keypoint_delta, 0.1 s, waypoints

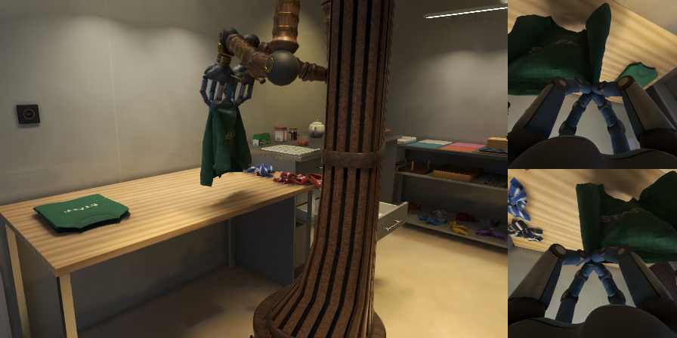R -94 73 1735, -28 95 13, -90 -22 -37, 8, tips 0 -15 174, 13 -2 173, 0 13 174, -9 3 172. L -176 74 1551, -28 95 13, 33 22 -92, 7, tips 0 13 174, 14 0 174, 0 -13 173, -8 2 171. Base. Camera 1319, 0 22 98, 100 0 0

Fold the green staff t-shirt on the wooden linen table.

R500500501493498496509502502t500519486i470502477m500468475r529497476 L500500500498498504502502492t500480486i469500476m500532475r526498479 B500500500
